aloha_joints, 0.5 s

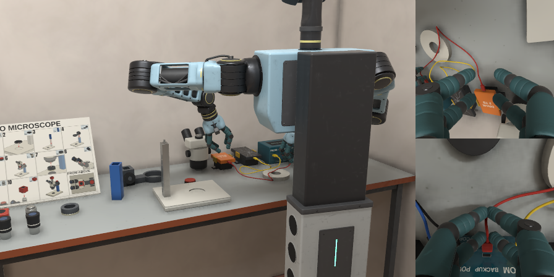R joints 45 33 -63 86 44 -77 -53, 535 -163 44, 23 1 -97, -16 99 -3, 0, tips 19 -2 132, 19 9 133, -19 12 131, -19 -5 131. L joints 92 67 -113 122 83 -47 -40, 430 171 150, 19 -38 -91, 12 93 -36, 22, tips 19 19 131, 19 -19 131, -19 -19 131, -19 19 131. Torso joints 750. Base. Camera -1159 584 607, 94 -21 -25, -22 -97 -1
[1.598, 1.164, -1.964, 2.123, 1.441, -0.820, -0.701, 0.20, 0.019, 0.019, 0.131, 0.019, -0.019, 0.131, -0.019, -0.019, 0.131, -0.019, 0.019, 0.131, 0.786, 0.572, -1.096, 1.497, 0.773, -1.339, -0.929, 0.00, 0.019, -0.002, 0.132, 0.019, 0.009, 0.133, -0.019, 0.012, 0.131, -0.019, -0.005, 0.131, 0.750, 0.000, 0.000, 0.000]

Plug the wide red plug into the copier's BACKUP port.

[1.598, 1.164, -1.964, 2.123, 1.442, -0.820, -0.701, 0.20, 0.019, 0.019, 0.130, 0.019, -0.019, 0.131, -0.019, -0.019, 0.131, -0.019, 0.019, 0.131, 0.807, 0.537, -1.100, 1.438, 0.772, -1.337, -0.950, 0.00, 0.019, 0.005, 0.129, 0.019, -0.002, 0.128, -0.019, 0.007, 0.129, -0.019, 0.002, 0.128, 0.750, 0.000, 0.000, 0.000]
